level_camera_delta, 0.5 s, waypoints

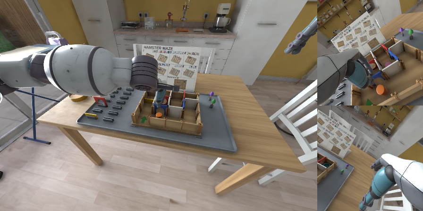R 449 108 345, 0 100 0, 21 0 98, 119, tips 21 -14 152, 30 130 154, 6 130 155. L 6 363 428, 1 100 7, -23 7 -97, 13, tips 21 -41 153, 29 -75 154, 6 -75 154. Base. Head 12 42. Camera 476, 0 67 74, 100 0 0

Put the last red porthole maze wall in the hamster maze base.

R500500500 L346479537498499500499t500500500i500500501m500500500 B500500500
